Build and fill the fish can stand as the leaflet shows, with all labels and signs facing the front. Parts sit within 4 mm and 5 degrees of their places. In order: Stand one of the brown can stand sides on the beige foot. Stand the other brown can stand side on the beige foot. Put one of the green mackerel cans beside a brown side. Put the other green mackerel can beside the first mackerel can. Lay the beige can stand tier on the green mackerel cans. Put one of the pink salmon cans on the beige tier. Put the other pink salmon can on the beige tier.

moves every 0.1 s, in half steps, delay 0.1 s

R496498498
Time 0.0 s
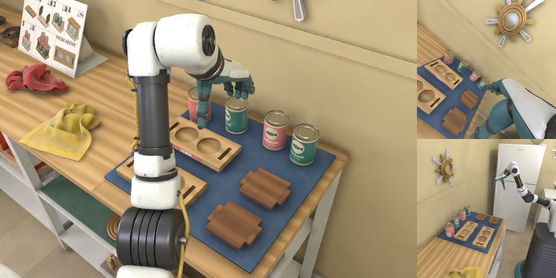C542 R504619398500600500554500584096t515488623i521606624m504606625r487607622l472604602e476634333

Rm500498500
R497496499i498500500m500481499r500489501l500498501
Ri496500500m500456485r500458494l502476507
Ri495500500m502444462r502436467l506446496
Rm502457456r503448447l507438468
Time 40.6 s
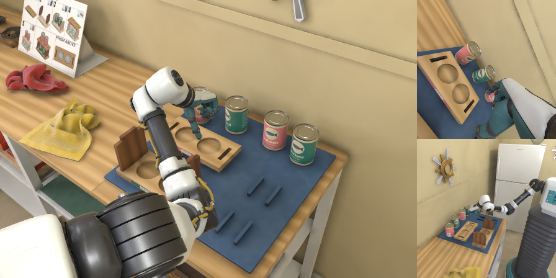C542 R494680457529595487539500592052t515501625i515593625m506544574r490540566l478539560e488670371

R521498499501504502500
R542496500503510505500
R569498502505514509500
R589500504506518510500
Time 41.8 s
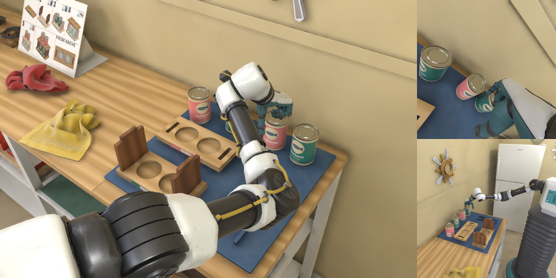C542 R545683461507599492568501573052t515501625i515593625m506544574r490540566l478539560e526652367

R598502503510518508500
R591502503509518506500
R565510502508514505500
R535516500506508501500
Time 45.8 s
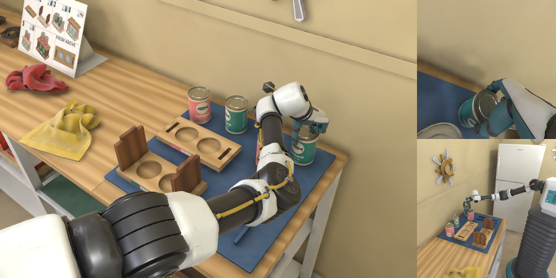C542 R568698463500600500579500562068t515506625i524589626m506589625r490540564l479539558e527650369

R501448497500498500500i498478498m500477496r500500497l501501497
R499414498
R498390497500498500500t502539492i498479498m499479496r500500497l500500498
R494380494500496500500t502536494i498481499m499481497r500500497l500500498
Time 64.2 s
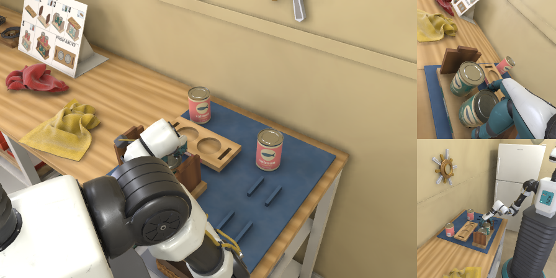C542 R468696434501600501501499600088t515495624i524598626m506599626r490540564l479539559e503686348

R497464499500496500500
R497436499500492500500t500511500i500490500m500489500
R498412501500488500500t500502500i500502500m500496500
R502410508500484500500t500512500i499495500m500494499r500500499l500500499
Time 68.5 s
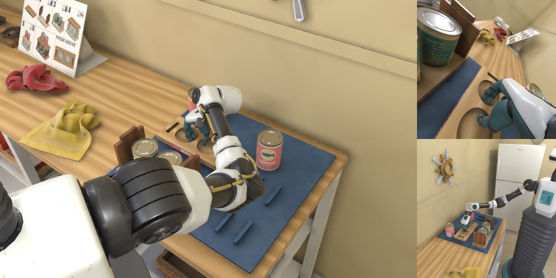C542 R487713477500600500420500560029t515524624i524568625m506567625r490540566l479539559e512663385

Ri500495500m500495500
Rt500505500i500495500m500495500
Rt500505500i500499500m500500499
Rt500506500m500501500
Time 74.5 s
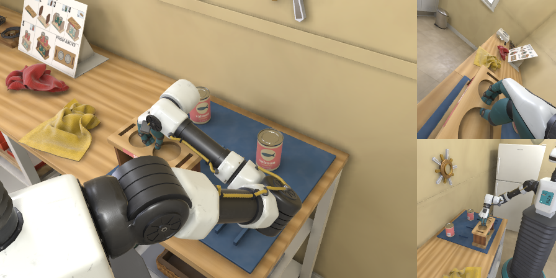C542 R459683441500600502421499562010t515537624i524562625m507563626r490543556l478542551e529662370

hold
Rt502517494i499492498m499491496
R497494499t501506498i500497499m500497499
Rt500499500i500501500m500501500
Rt500497500i500503500m500503500
Rt500496500i500505500m500505500
Rt500488499i500509499m500509499r500498504l500499504
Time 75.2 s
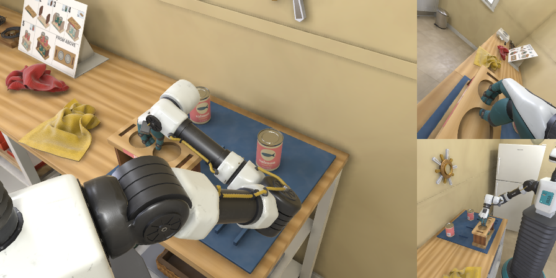C542 R459683441500600502421499562015t515534625i524564626m507564626r490543556l478542551e529662370

Ri500505500m500504500l500499503
Rt500493500i500501500r500498507l501498506
R497496499t500494500i500503500m500503500r500500504l500499503
R499480503500502500500t500484500i500515500m500515500r500500503
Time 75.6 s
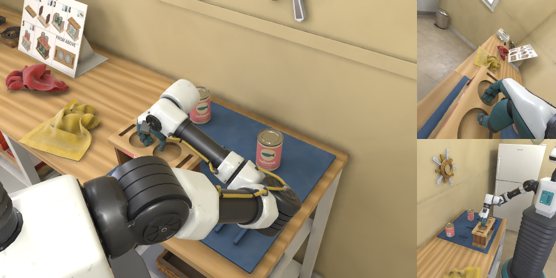C542 R459683441500600502421499562031t515524624i524571625m507570626r490541560l478540554e529662370

R508464509500504500500t501473500i500527500m500527500r500500502l500500502
R533470531500514500500t500472500i500527500m499527500r500500502
R557486554500524500500r500500502
R569496566498530501500t500492499r500500502l501500502
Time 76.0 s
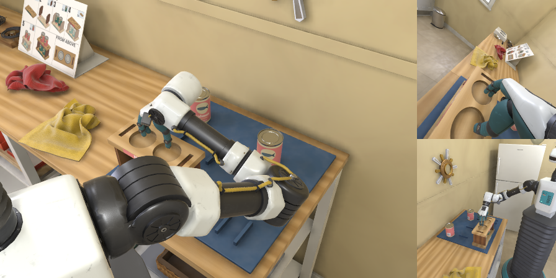C542 R463678444501600502424499565080t515500625i524595626m507594626r490541564l478540558e534654373

R571498566498532501500
R572496568500532500500r500499501
R570496567502530499500
R570496567502530499500
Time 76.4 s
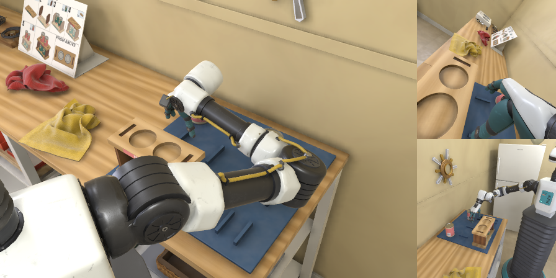C542 R479678459500600501441500581094t515492624i524602625m506601626r490541566l479539559e540644375

R571498566500532500500
R570498565500530500500
R565498561499528498500
R550498547499522498500
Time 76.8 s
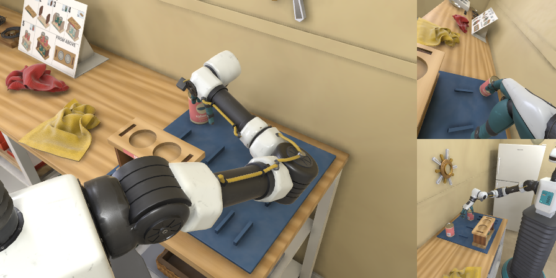C542 R495678474500600501461499592095t515492624i524602625m506602626r490540566l479539559e535646379

R532498529502516499500
R516496514
R504496502
hold
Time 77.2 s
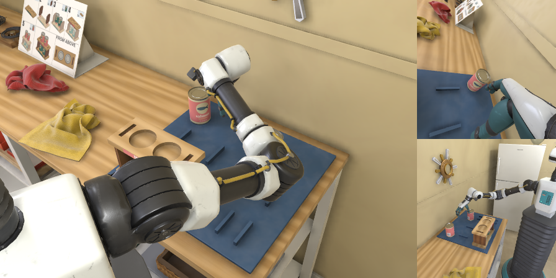C542 R503678481500600500473500596095t515492624i524602625m506602626r490540566l479539559e530649382

hold
hold
B501500501
B506502511
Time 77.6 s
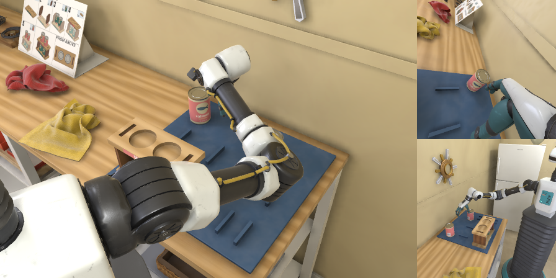C542 R503678481500600501473499596095t515492624i524602625m506602626r490540566l479539559e530649382

B515505528
B522507541
B524507544
B519506535
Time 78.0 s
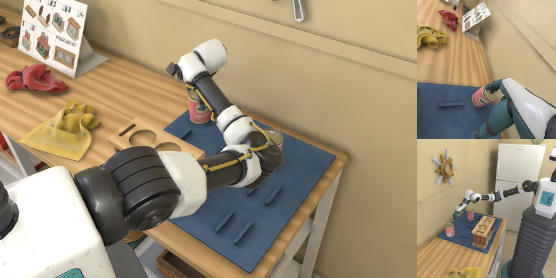C542 R482678491500600501464499593095t515492624i524602625m506602626r490540566l479539559e520649393

B509503517
hold
R516488483
hold
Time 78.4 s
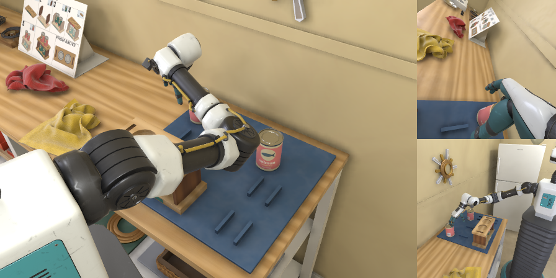C542 R470678496500600501460500592095t515492624i524602625m506602626r490540566l479539559e512648401

hold
hold
hold
hold
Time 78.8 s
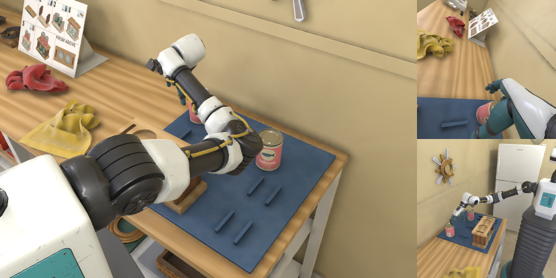C542 R471678496500600501460499592095t515492624i524602625m506602626r490540566l479539559e511649401

hold
hold
R510500513500506500500
R522508531500512500500
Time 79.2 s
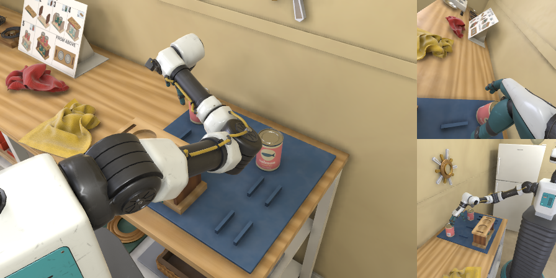C542 R471678496500600501460499592095t515492624i524602625m506602626r490540566l479539559e511649401

R535516549500520500500
R548518559500524500500
R555518563500526500500
R553518559500526500500
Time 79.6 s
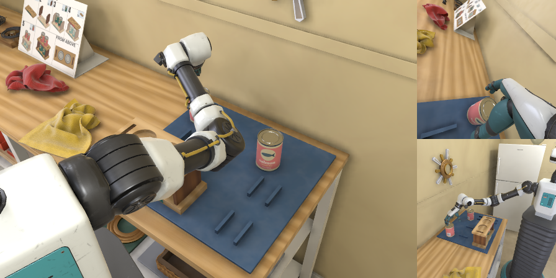C542 R480682507499600500475500597095t515492624i524602625m506602626r490540566l479539559e502651406

R536522539501518497500
R519522519501510497500
R508512505
hold
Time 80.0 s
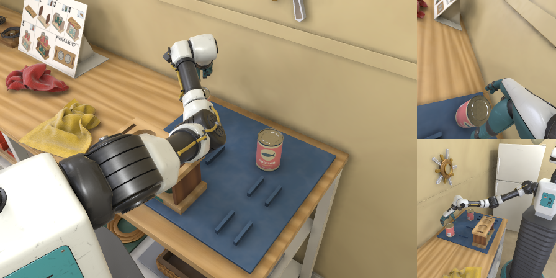C542 R487687515500600499486501599095t515492624i524602625m506602626r490540566l479539559e492650412

hold
hold
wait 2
R501494494
hold
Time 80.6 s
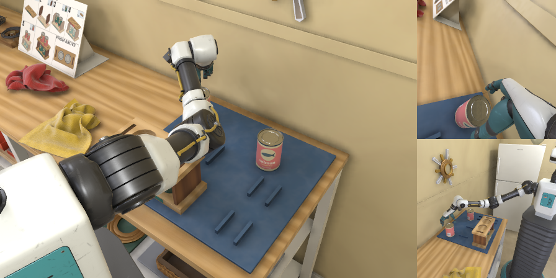C542 R487688516500600500486500599095t515492624i524602625m506602626r490540566l479539559e491650412

hold
hold
R500510496
R498522497
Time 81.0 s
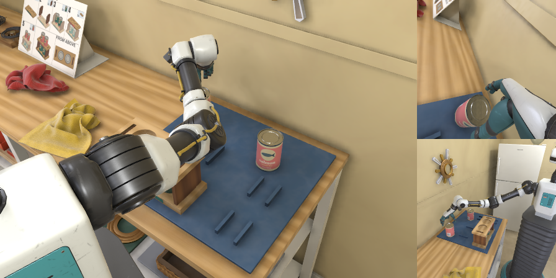C542 R487687515500600500486500599095t515492624i524602625m506602626r490540566l479539559e492650412

R498532497
R501532497
R500528496
R500522496
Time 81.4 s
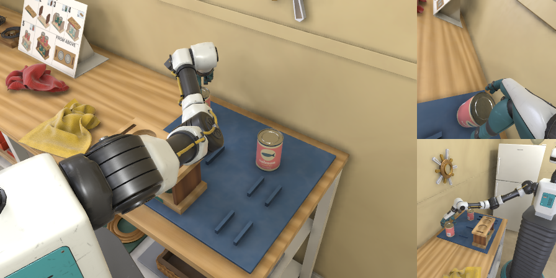C542 R487694515500600499486501599095t515492624i524602625m506602626r490540566l479539559e490651411

R500512496
hold
hold
Rt500507500i499494500m500495499
Rt500513501i499488500m500489500
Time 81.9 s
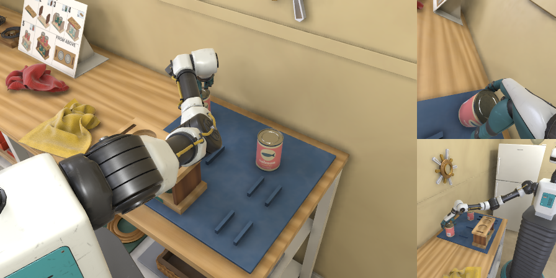C542 R487698515500600500486500599094t515492624i524601625m506601626r490540566l479539559e489652411

Rt500513500i500489500m500488500
Rt500510500i500490500m500489500
Rt500508500i500497500m500496499r500500499l500500499
Rt501523499i499490501m500491499r500500497l500500498
Rt502539495i499483500m500484498l501500497
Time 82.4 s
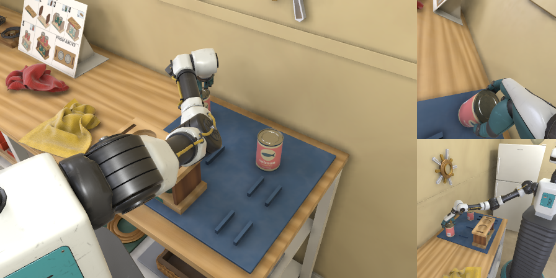C542 R487698515500600499486501599070t515504624i524590625m506590625r490540565l479539559e489652411

Rt503541493i499481499m500482497r500500497
R498492497t503542491i498477498m500478496r500500497l501501498
R496474498l501500498
R490450495500502500500r500500497l500500498
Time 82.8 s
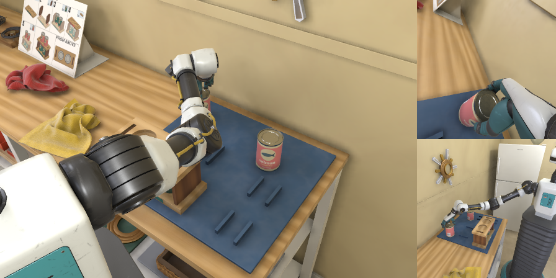C542 R487698515500600499486501599067t515507625i524590626m506590625r490540562l479540556e490652411

R466428486502506499500t503540491i498478498m500479496l500500498
R439420474500512500500t502537493i498480499m500481497r500501497l500500498
R426420471500514500500t502531495i499484499m500484498l500501498
R424422472500514500500t501525498i499487500m501487499r500501498l500501498
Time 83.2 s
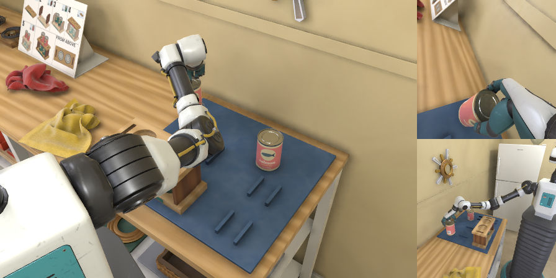C542 R478684512500600499492501600067t515507625i524589626m505589625r490540559l479540553e490653410

R425422473500516500500t501519499i499490500m501490499r500501498l500501498
R425424473500516500500t500515499i499491500m501492499
R427426472500514500500t500519499i499490500m500490499r500501499l500501499
R429428473500512500500t501530496i498485499m500485498r499502499
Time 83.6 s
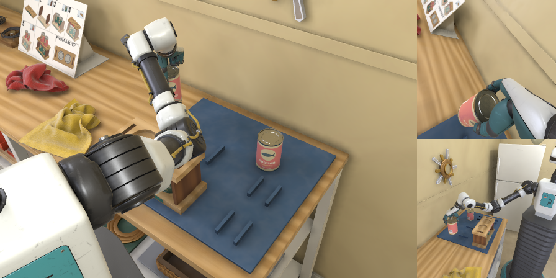C542 R462669507500600500504500600069t515506625i524590626m506590625r490541557l478541551e481655412

R444440478500510500500t502537494i498481499m500482497
R461456482500508500500t502539493i498481499m500481497
R482478490t502537494m500482497
R495488496t502536494i498482499m500483497
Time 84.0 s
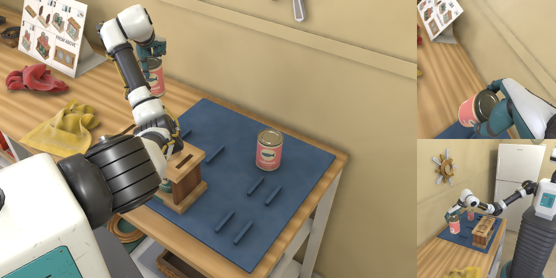C542 R451659503500600500511500599067t515506625i524589625m506589625r490543556l478542551e468654414

Rt502534494i498483499m500484497
Rt502532495i498484499
Rt502529496i498485500m500486498
Rt501527497i499486500m501487498 B492500493
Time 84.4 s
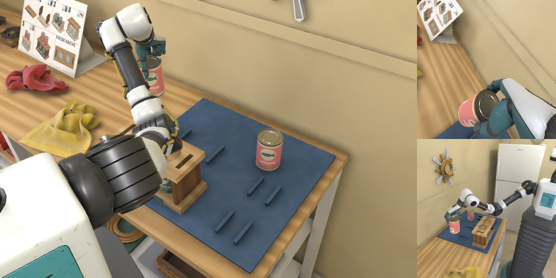C542 R451659504500600499511501599068t515506625i524589625m506589625r490543556l478542551e467654414

Rt501526498i499487500 B478501481
Rt500525498m501488499 B464503469
B452504459
Rt501528497i498486500m500487498 B444504452
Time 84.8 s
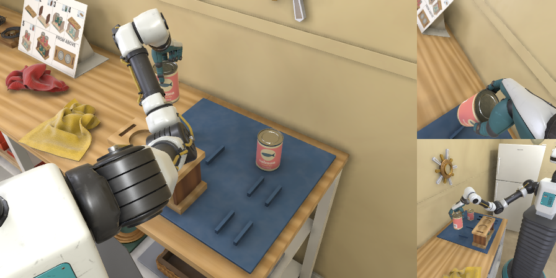C542 R469660493500600499517501598068t516506625i524589626m506589625r490543556l478542551e477654405

Rt501533495i498483499m500484497 B442505450
Rt502536494i498481499m500482497 B444505451
Rt502537494 B452504458
Rt503536494 B463503467
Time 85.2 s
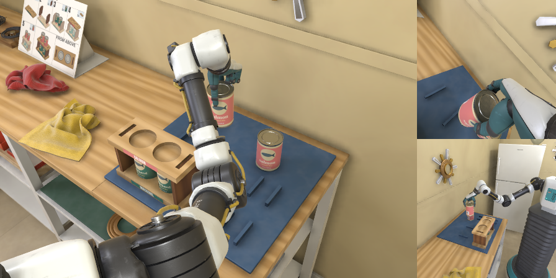C542 R509658462500600500532500595068t515506625i524589625m506589625r490543556l478542551e502654376

Rt502535494i498482499m500483497 B476502478
Rt502534494 B490501491
Rt502533495i498483499m500484497
Rt502532496m500484498
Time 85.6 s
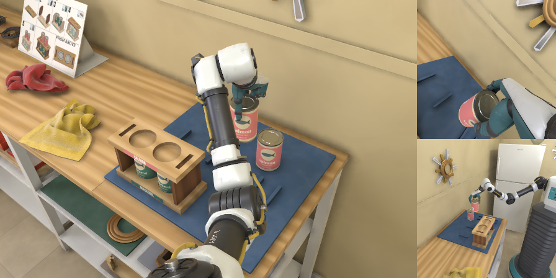C542 R520659450500600500537500593068t515506625i524589625m506589625r490543556l478542551e511653361

Rt502529496i498485499m500486498
Rt502528497i498486500
Rt502527497m501487498
Rt501526497i498487500m501488498
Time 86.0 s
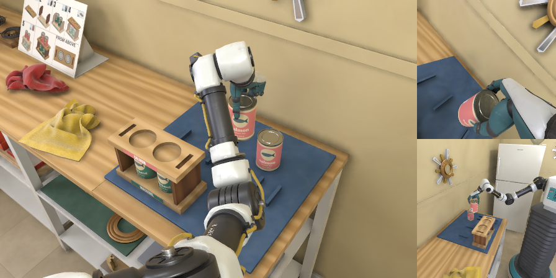C542 R520659452500600499537501593068t516506625i524589625m506589625r490543556l478542551e511654361

hold
Rm500487498
Rt501527497i499486499
R495492496
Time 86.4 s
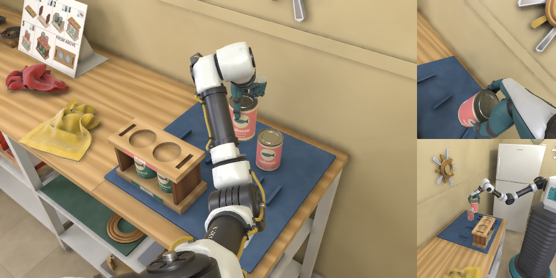C542 R520659451500600499537501593068t516506625i523590625m506589625r490543556l478542551e511654361

R479488492500504500500
R455486492500508500500
R428484493502514499500t500525497i498487500
R406482492500518500500t500524498m501488499
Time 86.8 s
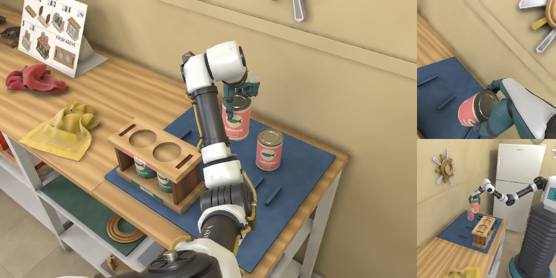C542 R514658451500600499541501591068t516506625i524589625m506589625r490543556l478542551e507654362

R397480493500518500500
R397480493500518500500
R399480492500518500500t500525497
R400480491500520500500t501529497i499486500m501486498
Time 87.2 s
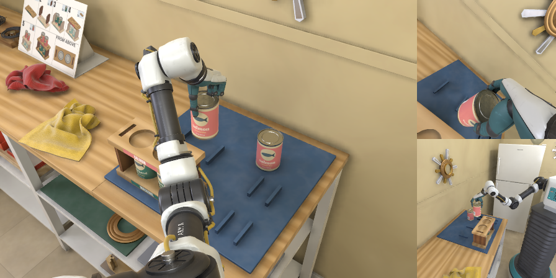C542 R492656450500600499553501585068t515506625i524589625m506589625r490543556l478542551e486653364

R399480492500520500500t501530496i499485500
R397480493500518500500
R399480492500518500500t501530496i498484500m500485498
R399482492500518500500
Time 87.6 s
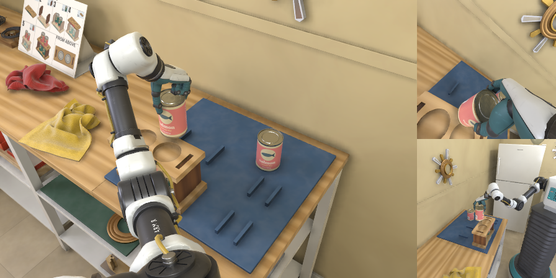C542 R470653449500600499565501576068t515506624i524589625m506589625r490543556l478542551e468647363

R405494490500518500500
R415506491501516502500
R447520495501510502500t502531496
R481526495
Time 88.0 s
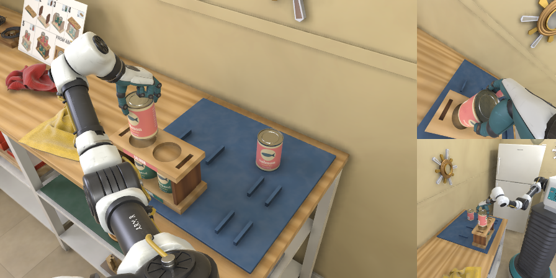C542 R451654448499600500574501568068t515506625i524589626m506589625r490543556l478542551e454639361

R498520497i498484499
Rt502532495m500484497
hold
hold
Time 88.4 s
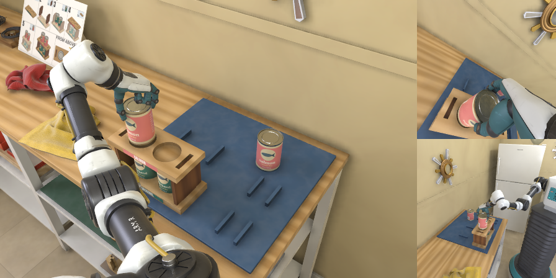C542 R450658448499600500574501567068t515506625i524589626m506589625r490543556l478542551e453640360

Rt502531496m501485498
Rt502529497i498485500m501486498
Rt502528497i498486500m501487498
R501492494t501527497
hold
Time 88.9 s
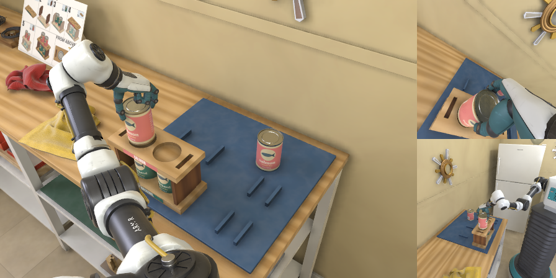C542 R450658448499600500574501567068t515506625i524589626m506589625r490543556l478542551e453640360

R500494496
hold
hold
R498496497499500498500
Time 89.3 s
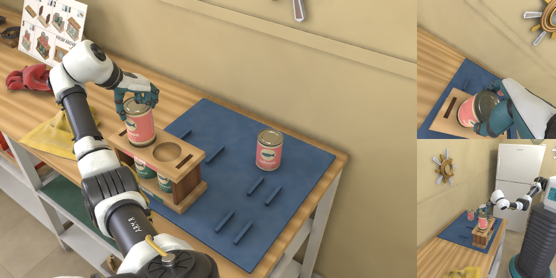C542 R450658448499600500574501567068t515506625i524589626m506589625r490543556l478542551e453641360

R498498497
R499498498499498498500
R499500498
R498502497501500497500
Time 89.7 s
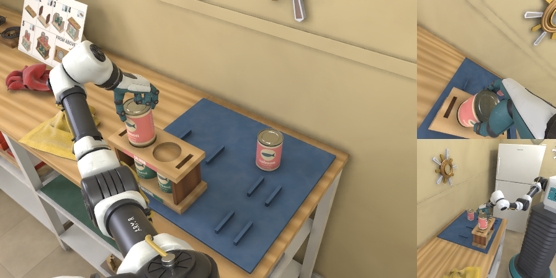C542 R450659448500600499574501568068t515506625i524589626m506589625r490543556l478542551e453640360

R498504497
R498506497
R500508496
R500508496
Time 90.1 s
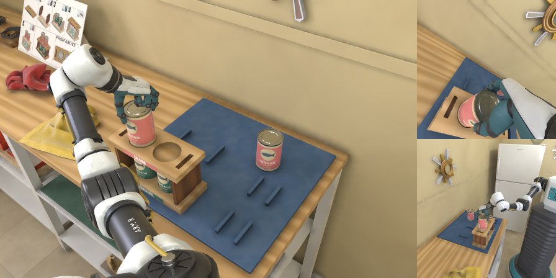C542 R450661448501600499574500568068t515506625i524589626m506589625r490543556l478542551e453641360

R498504497
hold
hold
R498496497t501521499i499489500m500490499
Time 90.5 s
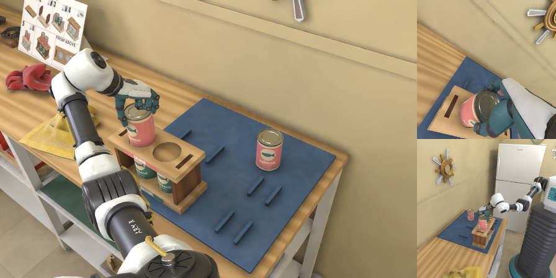C542 R450663448501600499574500567068t515506625i524589626m506589625r490543556l478542551e453642359

Rt500507500i499496500m500496500
R500494496t500499500i500501500m500501500
Rt500497500i500503500m500503500
Rt500496500i500505500m500505500
Rt500489499i500508500m500511499r500498504l501498503
R499496498t500491500m500507500r500499504l500499503
Rt500495500i500503500m500503500r500498507l501498505
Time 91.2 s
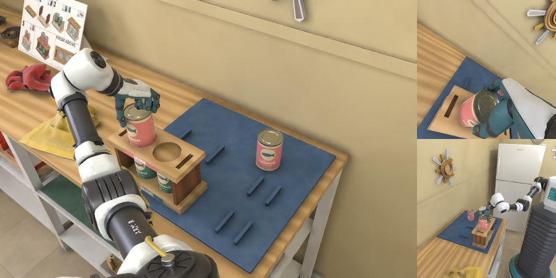C542 R450663448501600499574500568080t515500624i524595626m506595625r490542556l478542551e453642359

R499494498t500496500i500504500m500503500l500499503
R500474496500498500500t500498500r500500504l500500502
R501448494500496500500r500500502l500500502
R510424496500492500500r500500502
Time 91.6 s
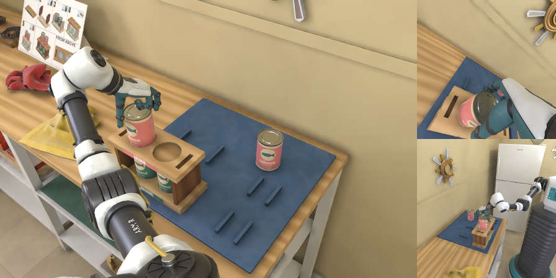C542 R450661448501600499573500568095t515492624i524602626m506601625r490541563l478540556e453641360

R526418500500488500500
R559458504500482500500r500500502l501500502
R587506508500480500500
R600538509500480500500
